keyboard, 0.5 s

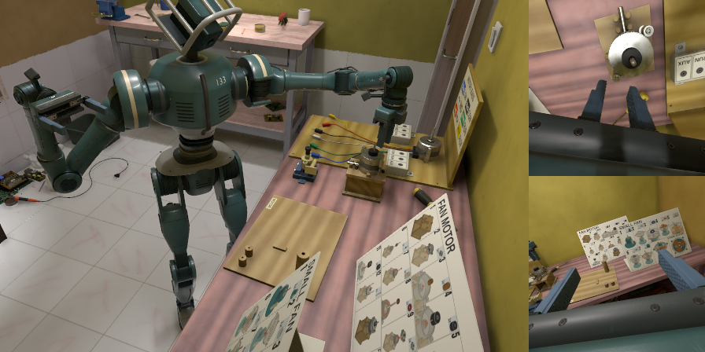R -427 424 826, 84 7 -53, -53 2 -85, 110. L 393 586 1042, 0 100 -1, 72 1 69, 30. Base. Camera 804, 2 57 82, 100 -3 0

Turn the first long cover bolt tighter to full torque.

L> a34 r39 w21
